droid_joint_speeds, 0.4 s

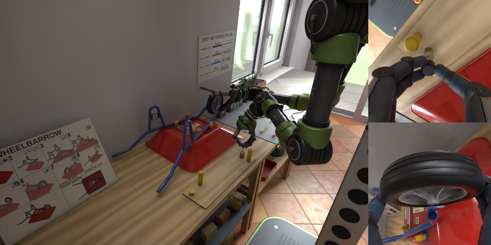R joints 4 1 83 -76 58 -131, 628 -91 181, 75 49 -45, -4 -64 -77, 126, tips 0 -70 145, 12 76 145, -12 75 146. L joints -43 -12 110 -39 -92 -100, 358 55 91, 0 -1 -100, 76 64 -1, 11, tips 0 15 144, 12 -12 146, -12 -13 146. Torso joints 717. Base. Camera -59 967 730, 58 -66 -48, -75 -66 1

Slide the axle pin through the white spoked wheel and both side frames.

[0.00, 0.00, 0.00, 0.00, 0.00, 0.00, 0.10, 0.000, 0.000, 0.000, 0.000, 0.000, 0.000, 0.000, 0.000, 0.000, 0.00, 0.02, 0.23, -0.01, -0.19, -0.16, 1.00, 0.000, 0.000, 0.000, 0.000, 0.000, 0.000, 0.000, 0.000, 0.000, 0.000, 0.000, 0.000, 0.000]
